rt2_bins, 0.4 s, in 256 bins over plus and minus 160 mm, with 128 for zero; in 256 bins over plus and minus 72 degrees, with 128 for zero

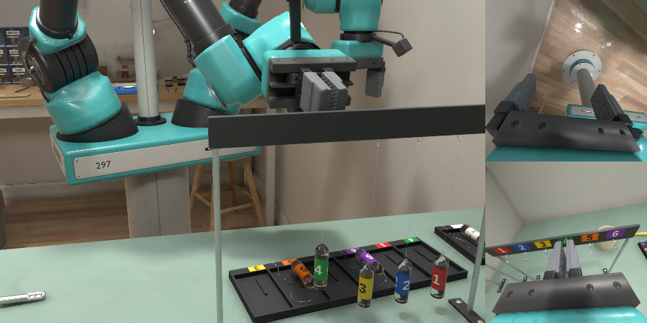R 762 -46 247, 93 -31 -21, -31 -95 1, 6. L 420 299 182, 0 0 -100, 0 -100 0, 94. Camera 1114 -333 329, -84 45 -31, 47 88 -1

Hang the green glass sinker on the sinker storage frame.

0 132 127 121 129 128 128 237 128 128 128 128 128 128 0
